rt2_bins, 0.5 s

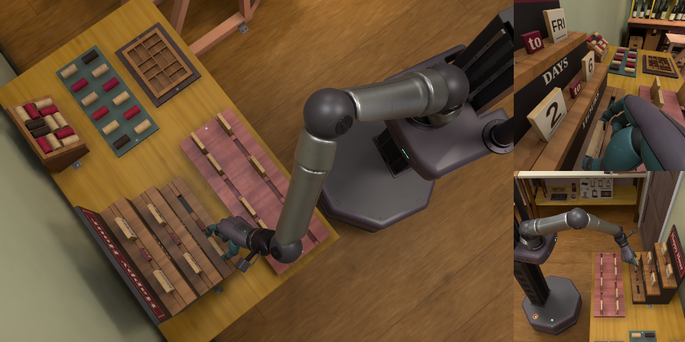R 692 84 112, 56 11 -82, 21 -98 1, 35, tips 15 12 124, 14 80 125, 6 45 63, -10 42 56, -22 42 51. Base. Camera 626 193 1465, -8 -18 -98, -90 43 0

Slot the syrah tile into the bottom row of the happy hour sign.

0 128 129 119 129 127 128 203 128 128 128 128 128 128 128 128 128 128 128 128 128 128 128 128 128 128
